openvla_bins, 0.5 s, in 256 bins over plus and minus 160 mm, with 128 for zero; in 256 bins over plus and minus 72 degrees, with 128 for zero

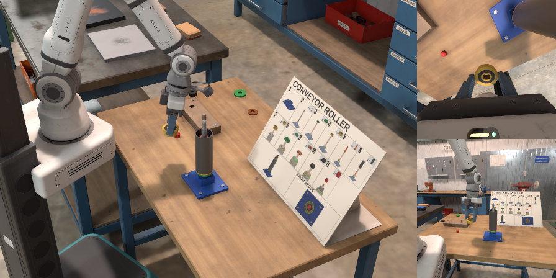R -113 -40 1759, -20 80 57, 2 58 -81, 50. Camera 1943, 0 -81 -59

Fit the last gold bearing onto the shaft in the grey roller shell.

176 86 41 128 129 128 93
